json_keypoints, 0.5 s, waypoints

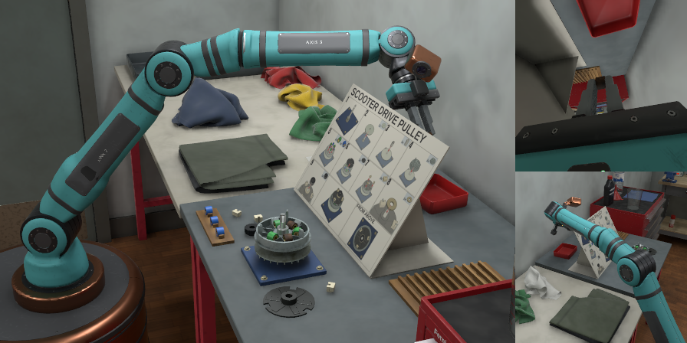R 1054 -40 183, 35 -60 -72, 85 52 -2, 15. Base. Camera 943 -1605 786, -16 89 -42, 98 17 -1
{"arm": {"points": [1011.1, 31.7, 269.1, 1038.9, -49.4, 183.5, 1068.4, -31.4, 182.9]}, "base": [0.0, 0.0, 0.000]}

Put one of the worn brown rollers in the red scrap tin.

{"arm": {"points": [1040.7, 59.0, 155.3, 1057.1, -22.0, 67.8, 1076.5, -15.4, 67.7]}, "base": [0.1, 0.3, 0.000]}
